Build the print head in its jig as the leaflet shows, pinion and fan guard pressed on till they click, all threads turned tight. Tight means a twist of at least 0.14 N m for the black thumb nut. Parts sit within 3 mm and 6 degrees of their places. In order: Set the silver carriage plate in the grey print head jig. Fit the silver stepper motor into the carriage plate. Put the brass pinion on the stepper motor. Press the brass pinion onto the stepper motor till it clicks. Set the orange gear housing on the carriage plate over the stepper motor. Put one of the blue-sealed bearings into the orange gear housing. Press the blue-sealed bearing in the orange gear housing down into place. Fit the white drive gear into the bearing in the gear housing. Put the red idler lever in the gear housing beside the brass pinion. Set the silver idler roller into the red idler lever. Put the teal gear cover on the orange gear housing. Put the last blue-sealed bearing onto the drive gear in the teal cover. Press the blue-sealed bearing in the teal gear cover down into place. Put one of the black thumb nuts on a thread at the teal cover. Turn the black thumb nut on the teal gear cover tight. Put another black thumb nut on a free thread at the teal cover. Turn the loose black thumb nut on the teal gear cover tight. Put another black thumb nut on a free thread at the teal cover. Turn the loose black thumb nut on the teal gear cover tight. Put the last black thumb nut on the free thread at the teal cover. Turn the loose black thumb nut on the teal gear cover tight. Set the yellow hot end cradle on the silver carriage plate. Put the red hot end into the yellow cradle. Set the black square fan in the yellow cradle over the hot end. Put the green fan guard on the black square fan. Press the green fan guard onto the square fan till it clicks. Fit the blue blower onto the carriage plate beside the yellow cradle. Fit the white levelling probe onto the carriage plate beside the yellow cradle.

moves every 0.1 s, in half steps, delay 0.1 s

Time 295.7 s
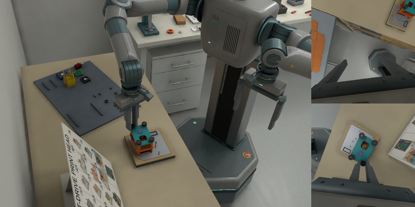C541 R485740486500600500423500436019e466651567 L593702465500600500425500567128e674654456

R501498503500452500510
R501498503500404500508
R501498503500368500500e497520498
R500500504500358500500
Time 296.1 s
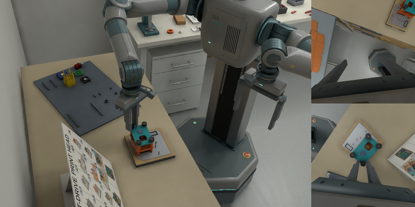C541 R485740486500600500448500415027e466652567 L593702465500600500425500567128e674654456

R500498504500356500500
R500498504500356500500
R501498503500356500500
R499498502500356500500
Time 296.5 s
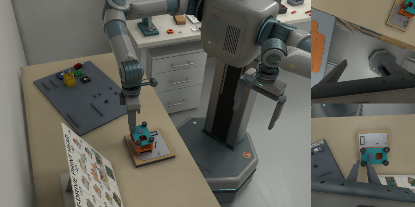C541 R485740486501600501529500404027e465655567 L593702465500600500425500567128e674654456

R499498502500354500500
R501498503500354500500
R500498504500354500500
R501498503500356500500e501510498
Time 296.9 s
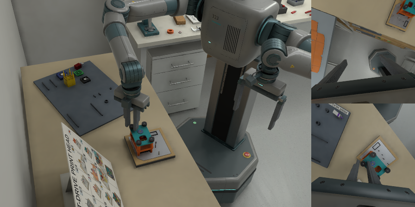C541 R485740486500600501591500459027e464658567 L593702465500600500425500567128e674654456

R498498503500356500500
R499500502500356500500
R501498503500354500500
R501498503500354500500
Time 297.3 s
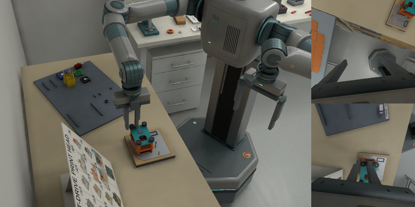C541 R485740486499600501591500541027e464660568 L593702465500600500425500567128e674654456

R501498503500354500500
R498498503500356500500
R501498503501356498500
R501498503500356500500
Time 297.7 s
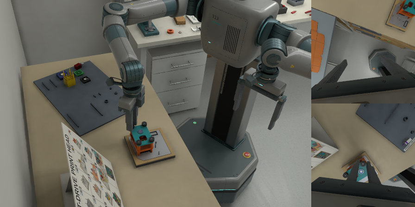C541 R485740486499600500529500596027e463662568 L593702465500600500425500567128e674654456

R501500503500354500500
R501498503500354500500e502506497
R501498503500354500500
R501496503500356500500
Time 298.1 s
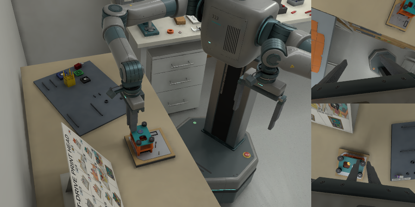C541 R485740486500600500447500585027e463664569 L593702465500600500425500567128e674654456

R501498503500356500500
R501498503500364500500
R499498502500402500500
R499498502499448502500
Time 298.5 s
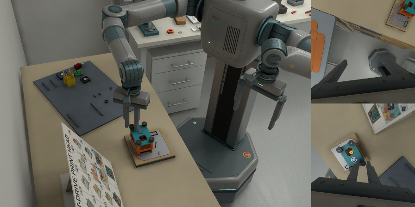C541 R485740486500600500402500519027e463665569 L593702465500600500425500567128e674654456

hold
hold
R501498503500500500500
hold
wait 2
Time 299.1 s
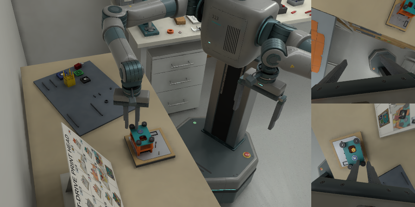C541 R485740486500600500400500505027e463666569 L593702465500600500425500567128e674654456

hold
R500498504500548500488
R500498504500594500500
R500498504500632500500e504490498
R500498504500642500500
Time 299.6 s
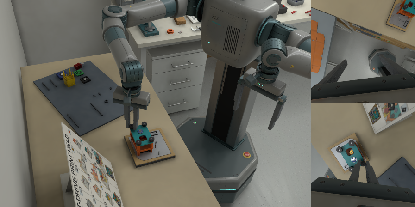C541 R485740486500600500407500536020e463666569 L593702465500600500425500567128e674654456

R500498504500644500494
R500498504500646500500
R500498504500646500500
R500498504500646500500
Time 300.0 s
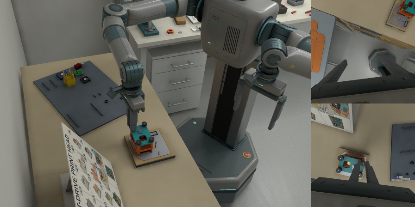C541 R485740486500600500465500594020e463664568 L593702465500600500425500567128e674655456

R500498504500644500500
R500498504500644500500
R500498504500644500500e506488494
R500498504500646500500
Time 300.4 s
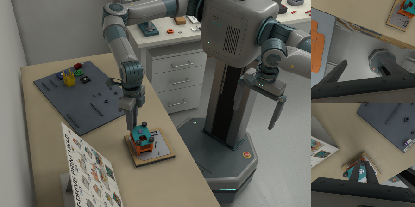C541 R485740486500600501547500588020e463663568 L593702465500600500425500567128e674655456

R500498504500646500500
R500498504500646500500
R500498504500644500500
R500498504500644500500
